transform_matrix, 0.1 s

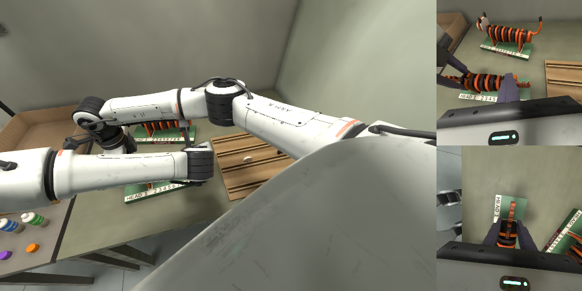R 538 -8 96, 1 -1 -100, 94 -35 1, 41. L 482 -156 140, 71 -11 -70, -15 -99 0, 0. Base. Head -38 49. Camera 129 -47 588, 52 -40 -76, -61 -79 0
right matrix: 0.347 0.938 0.009 0.538 0.938 -0.347 -0.007 -0.008 -0.003 0.011 -1.000 0.096; gripper: 0.041
left matrix: 0.688 -0.151 0.710 0.482 -0.108 -0.989 -0.105 -0.156 0.718 -0.004 -0.696 0.140; gripper: 0.000
base: 0.000 0.000 0.000
head: -0.661 0.861

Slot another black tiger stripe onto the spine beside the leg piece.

right matrix: 0.347 0.938 0.004 0.539 0.938 -0.347 -0.014 -0.009 -0.012 0.008 -1.000 0.095; gripper: 0.056
left matrix: 0.698 -0.150 0.701 0.482 -0.110 -0.989 -0.102 -0.155 0.708 -0.006 -0.706 0.135
